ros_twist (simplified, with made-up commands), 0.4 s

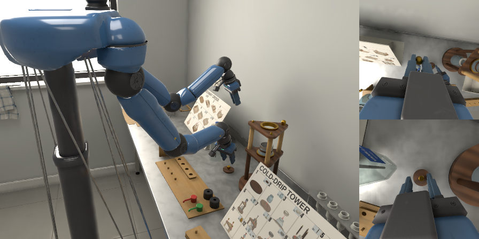R 613 95 73, 36 21 -91, 51 -86 0, 40. L 702 227 337, 40 0 -92, -3 -100 -1, 19. Base. Camera 2 -996 824, 27 88 -40, 96 -30 1

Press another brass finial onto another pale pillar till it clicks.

right_twist: {linear: {x: 0.000, y: 0.000, z: 0.000}, angular: {x: 0.00, y: 0.00, z: 0.00}}
right_gripper: {position: 0.040}
left_twist: {linear: {x: 0.025, y: -0.231, z: 0.046}, angular: {x: 0.00, y: 0.06, z: -0.29}}
left_gripper: {position: 0.000}
cmd_vel: {linear: {x: 0.000, y: 0.000}, angular: {z: 0.000}}
